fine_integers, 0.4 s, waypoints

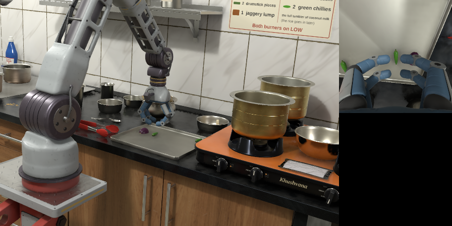R 777 -44 48, 0 -1 -100, -12 99 -1, 19, tips 18 -18 130, 18 17 130, -18 17 130, -18 -17 131. Camera -476 -845 509, 83 49 -27, 53 -85 6
77694,-4393,4754,1964,-31350,132,1896,1843,-1753,13010,1842,1743,13045,-1842,1723,13033,-1842,-1733,13051

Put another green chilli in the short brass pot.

77751,-4300,4254,1963,-31382,95,1910,1843,-1768,13014,1842,1754,13038,-1842,1734,13026,-1842,-1744,13044
